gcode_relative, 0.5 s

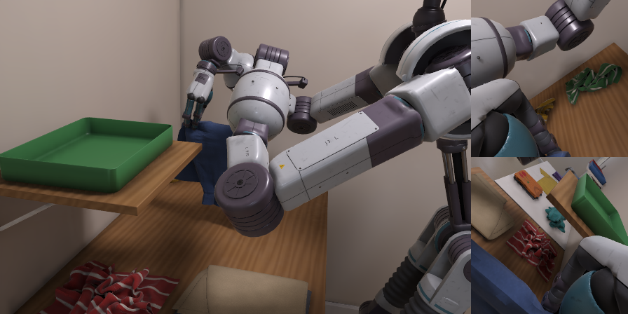R 700 -91 331, 25 0 -97, 1 100 0, 3, tips 22 35 153, 29 58 153, 7 60 154. L 487 -110 327, 16 3 -99, -19 98 0, 2, tips 20 -37 153, 29 -59 154, 6 -60 154. Base. Camera 296 1103 669, 20 -92 -33, -97 -23 4

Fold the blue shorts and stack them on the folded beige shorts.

T1 G91 G1 X0.0 Y0.0 Z0.0 A0.0 B0.0 C0.0 S0.0
T2 G91 G1 X0.0 Y0.0 Z0.0 A0.0 B0.0 C0.0 S0.0
